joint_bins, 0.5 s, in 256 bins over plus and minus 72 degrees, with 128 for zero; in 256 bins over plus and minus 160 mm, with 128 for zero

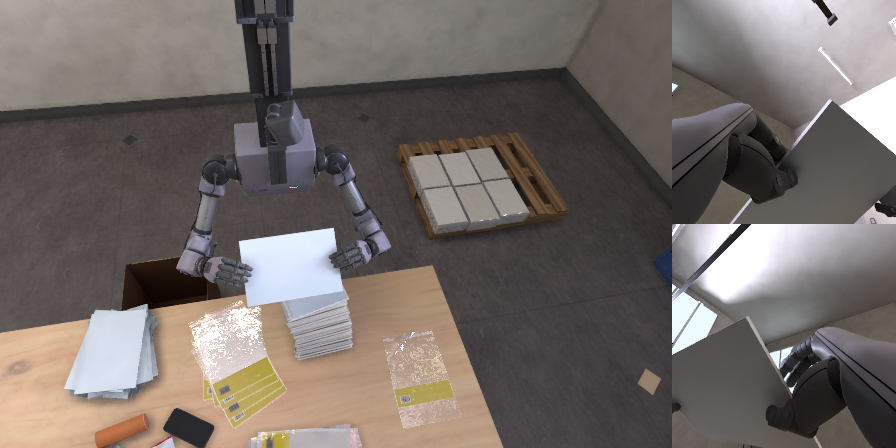R joints 29 21 129 79 -40 6, 524 -128 484, 36 92 -14, 38 -1 92, 32, tips 15 24 124, 23 71 125, 5 70 125, -13 70 121, -33 71 109. L joints 25 24 129 89 -32 4, 510 134 483, 30 -95 -3, -41 -10 -91, 0, tips 15 -36 124, 21 -51 126, 5 -51 124, -11 -48 122, -28 -49 109. Torso joints 349. Base. Camera 1175 -42 1608, -57 15 -81, 18 98 6

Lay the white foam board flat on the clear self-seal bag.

125 145 129 140 140 129 84 128 128 128 128 128 128 128 128 128 128 128 128 128 128 128 128 128 128 128 128 128 0 128 128 128 128 128 128 128 128 128 128 129 128 128 128 128 128 128 128 128
